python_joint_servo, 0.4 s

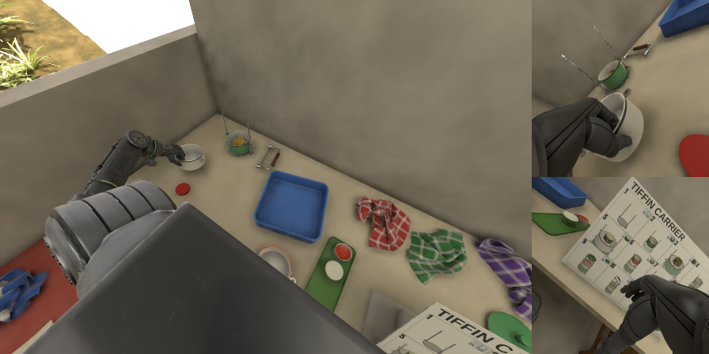R joints 27 117 -133 133 -87 -46 150, 59 -399 917, 0 0 -100, 100 0 0, 81, tips 13 -10 103, 18 89 104, 3 90 105, -11 90 102, -24 88 86. L joints -27 49 41 72 85 -63 -60, 301 626 875, 0 0 -100, -98 19 0, 0, tips 15 -32 104, 18 -44 106, 2 -40 104, -10 -39 102, -23 -43 92. Torso joints 814. Base. Head 35 55. Camera 109 42 1474, 47 33 -82, 57 -82 0
right.servo_j([0.475, 2.043, -2.323, 2.322, -1.527, -0.809, 2.612])
right.gripper.move(0.081)
right.move_thumb(0.013, -0.010, 0.103)
right.move_index(0.018, 0.089, 0.104)
right.move_middle(0.003, 0.090, 0.105)
right.move_ring(-0.011, 0.090, 0.102)
right.move_little(-0.024, 0.088, 0.086)
left.servo_j([-0.479, 0.851, 0.710, 1.262, 1.492, -1.099, -1.042])
left.gripper.move(0.000)
left.move_thumb(0.015, -0.032, 0.104)
left.move_index(0.018, -0.044, 0.106)
left.move_middle(0.002, -0.040, 0.104)
left.move_ring(-0.010, -0.039, 0.102)
left.move_little(-0.023, -0.043, 0.092)
torso.move(0.814)
base.move(0.000, 0.000, 0.000)
head.move(0.610, 0.960)

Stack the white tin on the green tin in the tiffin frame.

left.servo_j([-0.542, 0.875, 0.795, 1.350, 1.495, -1.151, -0.964])
left.move_thumb(0.014, -0.071, 0.078)
left.move_index(0.014, -0.016, 0.090)
left.move_middle(0.004, -0.032, 0.099)
left.move_ring(-0.009, -0.034, 0.099)
left.move_little(-0.021, -0.040, 0.091)
